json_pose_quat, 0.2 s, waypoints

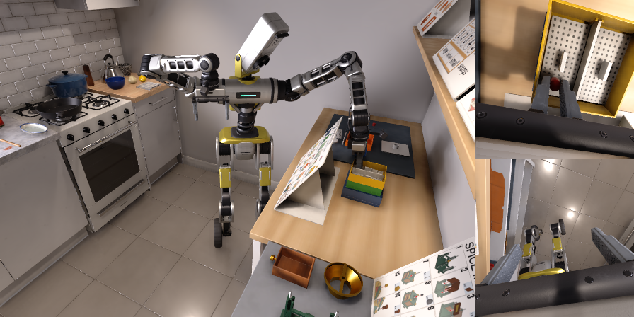R 364 -173 1185, 0 0 -100, 0 -100 0, 110. L 453 444 990, 11 18 -98, 85 -53 0, 17. Base. Camera 1391 -140 1632, -84 6 -53, 7 100 0
{"right": {"position": [0.364, -0.173, 1.185], "rotation": [0.001, -1.000, 0.000, 0.000], "gripper": 0.110}, "left": {"position": [0.453, 0.444, 0.990], "rotation": [0.051, -0.869, -0.484, -0.093], "gripper": 0.017}, "base": [0.000, 0.000, 0.000]}

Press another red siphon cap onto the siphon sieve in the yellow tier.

{"left": {"gripper": 0.032}}
